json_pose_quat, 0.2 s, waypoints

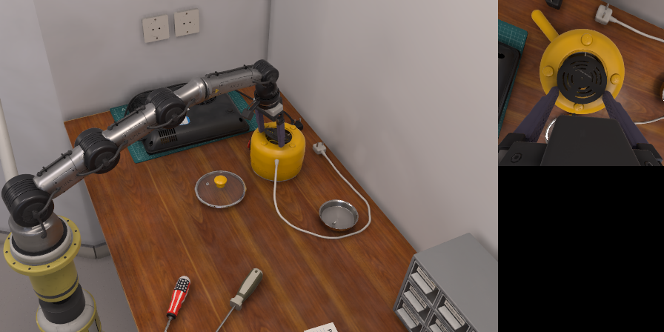R 678 130 884, 17 5 -98, 28 -96 0, 75. Camera 56 -957 1934, 33 65 -69, 90 -42 3
{"arm": {"position": [0.678, 0.130, 0.884], "rotation": [0.014, -0.986, -0.142, -0.089], "gripper": 0.075}}

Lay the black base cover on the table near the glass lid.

{"arm": {"rotation": [0.014, -0.986, -0.142, -0.090], "gripper": 0.072}}
